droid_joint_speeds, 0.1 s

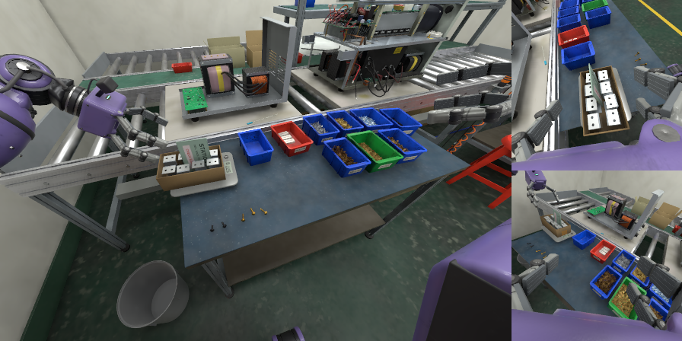R joints 9 56 81 117 -71 88 -24, 425 -473 306, 76 45 -47, 51 -86 -1, 128. L joints 95 64 -39 81 -62 79 -60, 684 80 180, -7 -75 -66, -100 9 0, 128. Torso joints 248. Camera 226 -26 472, 64 -23 -73, -33 -94 0

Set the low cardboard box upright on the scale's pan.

[0.00, -0.01, 0.00, 0.00, 0.00, 0.00, -0.01, 0.00, 0.21, 0.15, -0.20, -0.01, 0.21, -0.01, 0.00, 0.00, 0.002]
